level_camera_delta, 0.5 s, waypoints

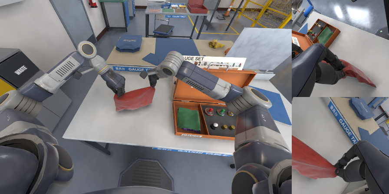R 38 426 420, 0 100 0, -38 0 92, 0, tips 12 39 125, 19 51 126, 8 48 124, -10 43 56, -22 42 51. L -147 424 345, 0 100 1, -90 0 43, 0, tips 13 -41 124, 20 -53 126, 6 -47 124, -10 -43 56, -22 -42 51. Base. Head 5 52. Camera 606, 0 79 61, 100 0 0

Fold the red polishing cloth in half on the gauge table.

R513530471500500500500t506528488i500484493m497491495r500500500l501499501 L511532470500500500500t505474488i500517493m499510494r500500500l500500500 B500500500
